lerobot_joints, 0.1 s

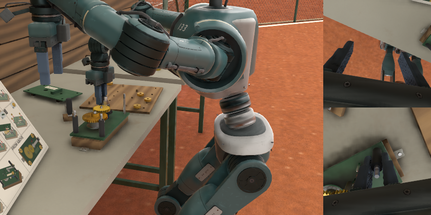R joints 97 43 -109 112 -91 75 96, 413 -164 80, 0 -1 -100, -45 -89 1, 17. L joints 119 62 -93 101 -72 109 -139, 416 322 317, 0 0 -100, 0 -100 0, 80. Torso joints 348. Base. Camera 118 1154 559, 5 -93 -35, -100 -6 2
{"right_j1.pos": 97.1, "right_j2.pos": 42.7, "right_j3.pos": -109.0, "right_j4.pos": 112.3, "right_j5.pos": -90.7, "right_j6.pos": 75.3, "right_j7.pos": 95.6, "right_grip.pos": 15, "left_j1.pos": 118.6, "left_j2.pos": 62.1, "left_j3.pos": -93.0, "left_j4.pos": 100.7, "left_j5.pos": -71.9, "left_j6.pos": 109.4, "left_j7.pos": -138.5, "left_grip.pos": 73, "t1.pos": 348.0, "forward.pos": 0.0, "left.pos": 0.0, "turn_left.pos": 0.0}

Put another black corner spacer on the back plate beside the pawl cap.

{"right_j1.pos": 97.1, "right_j2.pos": 42.7, "right_j3.pos": -109.0, "right_j4.pos": 112.3, "right_j5.pos": -90.7, "right_j6.pos": 75.3, "right_j7.pos": 95.6, "right_grip.pos": 29, "left_j1.pos": 118.6, "left_j2.pos": 62.1, "left_j3.pos": -92.9, "left_j4.pos": 100.7, "left_j5.pos": -71.9, "left_j6.pos": 109.4, "left_j7.pos": -138.5, "left_grip.pos": 73, "t1.pos": 348.0, "forward.pos": -0.1, "left.pos": 0.0, "turn_left.pos": 0.0}
